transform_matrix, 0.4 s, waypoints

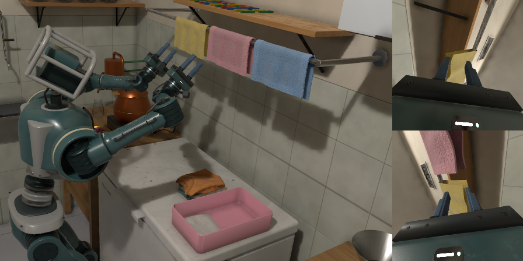R 585 -20 549, 69 -6 72, 72 0 -69, 38. L 582 197 554, 70 1 72, -72 0 70, 36. Base. Camera -289 -1384 927, 51 77 -39, 85 -52 8
right matrix: -0.045 0.720 0.693 0.585 -0.998 -0.004 -0.060 -0.020 -0.040 -0.694 0.719 0.549; gripper: 0.038
left matrix: -0.002 -0.716 0.699 0.582 1.000 0.002 0.005 0.197 -0.005 0.699 0.716 0.554; gripper: 0.036
base: 0.000 0.000 0.000

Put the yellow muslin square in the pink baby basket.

right matrix: -0.043 0.718 0.694 0.606 -0.998 -0.005 -0.056 -0.022 -0.037 -0.696 0.717 0.571
left matrix: -0.001 -0.718 0.696 0.603 1.000 0.003 0.004 0.196 -0.005 0.696 0.718 0.575
